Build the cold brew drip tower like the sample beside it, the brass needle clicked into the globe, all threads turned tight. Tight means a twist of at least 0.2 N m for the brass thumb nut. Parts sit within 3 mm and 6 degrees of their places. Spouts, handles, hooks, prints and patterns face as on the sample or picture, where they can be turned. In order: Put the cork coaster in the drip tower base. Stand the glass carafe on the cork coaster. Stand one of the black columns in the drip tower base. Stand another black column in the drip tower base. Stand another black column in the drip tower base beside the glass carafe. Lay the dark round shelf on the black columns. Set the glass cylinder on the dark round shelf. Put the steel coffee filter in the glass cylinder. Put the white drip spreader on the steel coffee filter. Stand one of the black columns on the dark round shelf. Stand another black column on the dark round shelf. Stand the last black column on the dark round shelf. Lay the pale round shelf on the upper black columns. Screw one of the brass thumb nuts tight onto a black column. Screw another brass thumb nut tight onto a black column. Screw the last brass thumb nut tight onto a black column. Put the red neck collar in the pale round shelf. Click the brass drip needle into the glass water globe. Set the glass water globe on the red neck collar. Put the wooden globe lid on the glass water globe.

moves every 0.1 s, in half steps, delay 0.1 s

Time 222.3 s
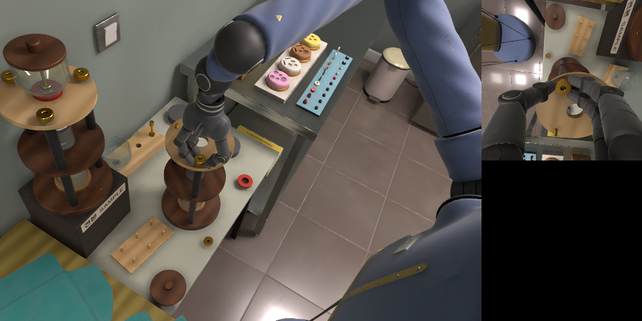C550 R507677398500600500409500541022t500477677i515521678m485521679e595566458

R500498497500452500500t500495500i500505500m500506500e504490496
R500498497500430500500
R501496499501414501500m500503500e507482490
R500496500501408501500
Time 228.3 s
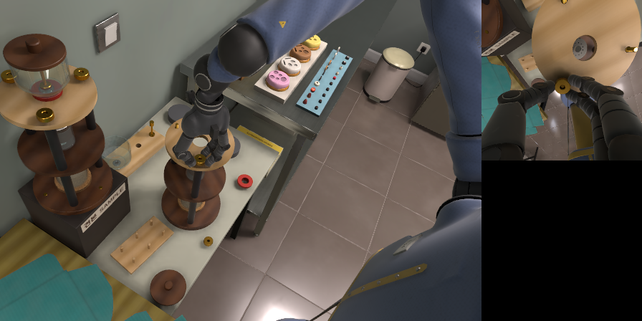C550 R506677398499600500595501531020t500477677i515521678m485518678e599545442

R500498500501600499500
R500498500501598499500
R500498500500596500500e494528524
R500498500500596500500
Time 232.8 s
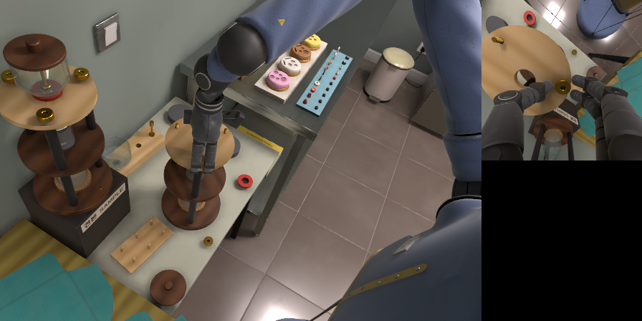C550 R507677398500600500518500402033t500471677i515527678m485527678e599547444

R501496496500404500500e503476476
R500498497500402500500
R498496496501400501500e501476472
R500498494501400501500
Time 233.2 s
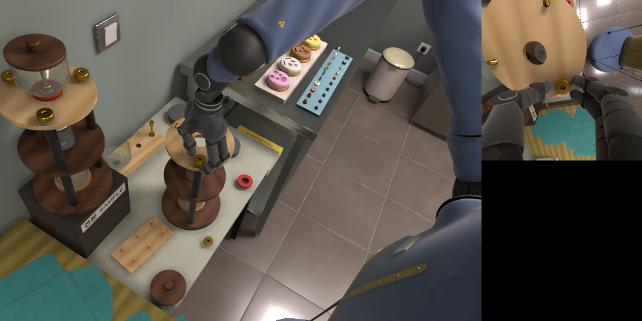C550 R506677398500600500580500440033t500471677i515527678m485527678e599541438

R501496496500402500500e503476470
R501498496500402500500
R501498496500402500500e500476467
R501498496500402500500
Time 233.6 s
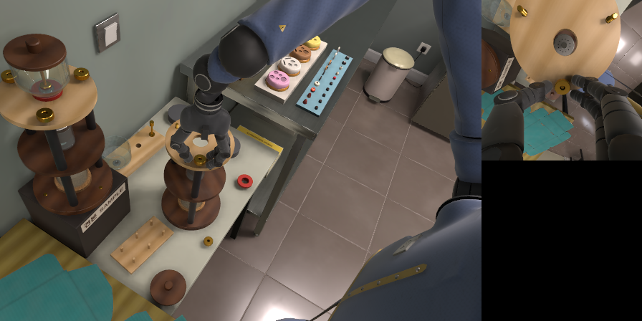C550 R506677398500600501599500512033t500471677i515527678m485527678e600535430

R501496496500402500500e501478466
R501498496500402500500
R501496496500400500500e500478465
R503496497500400500500
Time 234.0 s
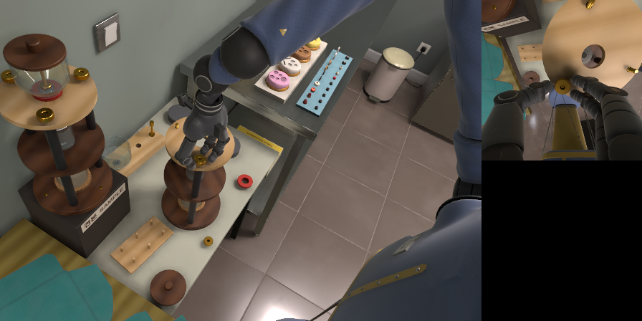C550 R507677398500600501563500577033t500471677i515527678m485527678e600530422

R501496499499402501500e499480462
R501498499499402501500
R503498497500402500500
R503498497500410500500e495492476
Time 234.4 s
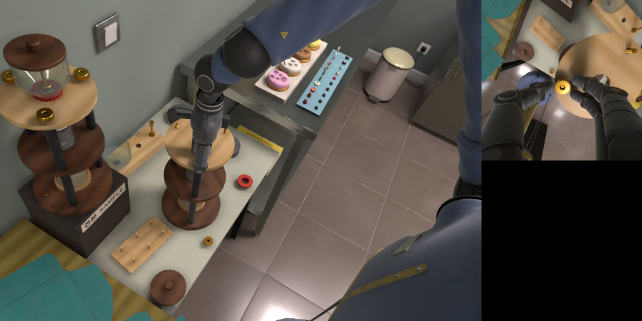C550 R507676398499600500492500600033t500471677i515527678m485527678e600525413

R500498497500428500500e496506510
R500498497500452500500e499516531
R501498499500480500500
R503498497500496500500
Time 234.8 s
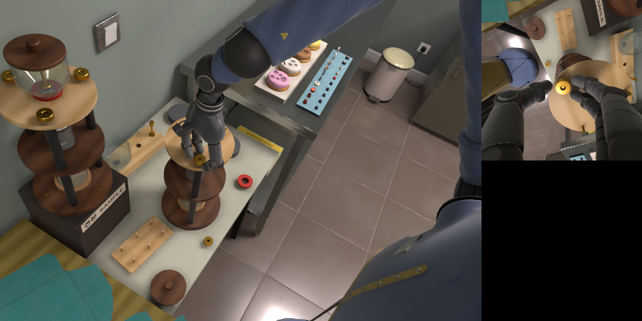C550 R507677398500600500439500579033t500471677i515527678m485527678e601525413

hold
hold
hold
R500498497500502500500t500504500i500496500m500496500e497508516
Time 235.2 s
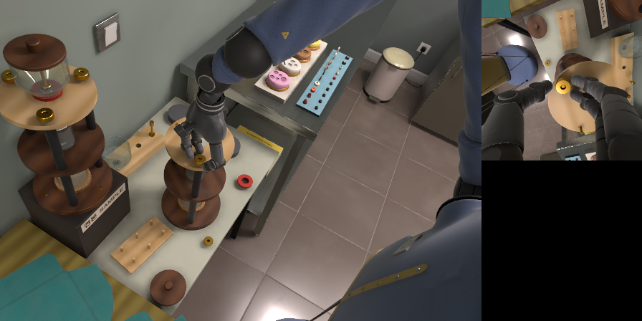C550 R507677398500600500439500579033t500471677i515527678m485527678e601525413

R501498496501504501500t500506500i500494500m500494500e496514526
R501498496501504501500t500506500i500494500m500494500e497516527
R500498497500504500500t500506500i500494500m500494500e497516524
R500498497500504500500t500506500i500499500m500494500e495512514
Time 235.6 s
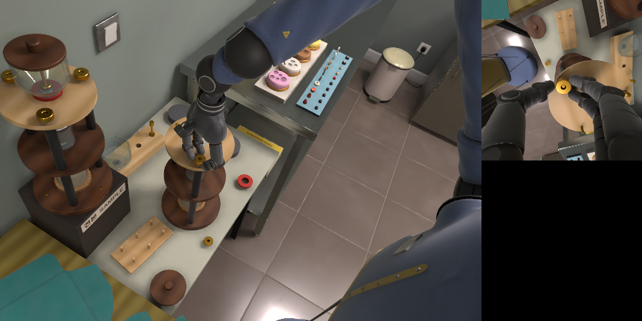C550 R507677398499600500441499580023t500477677i515522679m485522679e601526417

R501498496501508499500t500502499i500498499m500498499e495508509
R500498494501526499500t500504498i500496499m500498499e494516524
R498498496500548500500i500495498e494534554
R500498497500572500500
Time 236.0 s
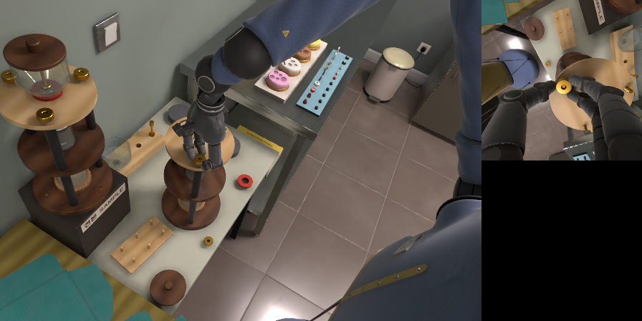C550 R507677397500600501449499586020t500479677i515522679m485521679e601529420

R500498497500590500500i500496499
R500498494500598500500
R500498494500600500500
R498498496500598500500e492528530
